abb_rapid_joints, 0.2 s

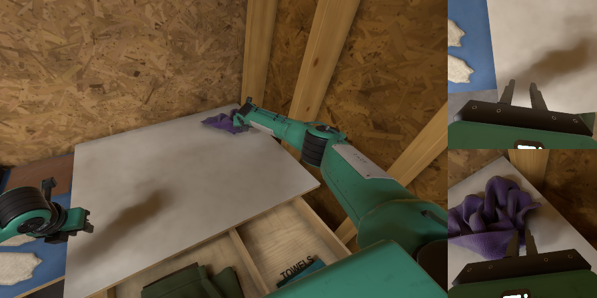R joints 69 27 -80 39 50 -47 47, 883 -414 154, 55 -24 -80, -37 -93 2, 13. L joints 72 60 -90 122 62 -73 57, 515 265 222, 25 -4 -97, -14 -99 0, 33. Torso joints 698. Base. Head -20 43. Camera 133 -28 785, 68 -25 -68, -34 -94 0
T_ROB_R: MoveAbsJ [68.8,27.4,-80.2,38.9,50.3,-46.8,47.0], vmax, fine, tool0;
T_ROB_R: g_MoveTo 12.8;
T_ROB_L: MoveAbsJ [72.3,60.4,-89.9,122.0,62.0,-73.4,57.2], vmax, fine, tool0;
T_ROB_L: g_MoveTo 33.0;
Set_torso [697.5];
Set_base [0.0,0.0,0.0];
Set_head [-20.2,43.1];

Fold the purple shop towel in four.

T_ROB_R: MoveAbsJ [68.7,27.1,-80.2,38.5,50.5,-46.8,46.8], vmax, fine, tool0;
T_ROB_R: g_MoveTo 6.9;
Set_base [-0.1,0.1,0.0];
